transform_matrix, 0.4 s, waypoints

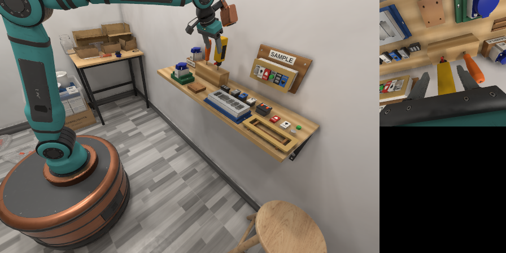R 855 -64 1037, 42 10 -90, -25 97 -1, 66. Base. Camera 421 -776 1290, 31 67 -67, 92 -39 4
matrix: -0.875 -0.248 0.415 0.855 -0.227 0.969 0.100 -0.064 -0.427 -0.007 -0.904 1.037; gripper: 0.066
base: 0.000 0.000 0.000

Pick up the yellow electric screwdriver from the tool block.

matrix: -0.874 -0.256 0.414 0.890 -0.234 0.967 0.104 -0.054 -0.426 -0.006 -0.904 1.019; gripper: 0.060
